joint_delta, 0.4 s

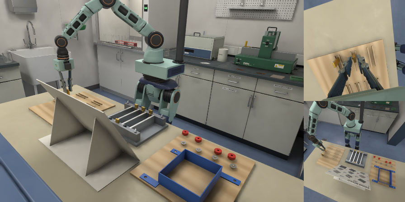R joints 36 48 9 88 -9 45 67, 512 -278 75, 0 0 -100, -100 1 0, 22. Torso joints 438. Base. Camera 1093 862 521, -71 -58 -40, -64 77 3

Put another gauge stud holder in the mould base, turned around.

R501501499500500498499478 B500500500
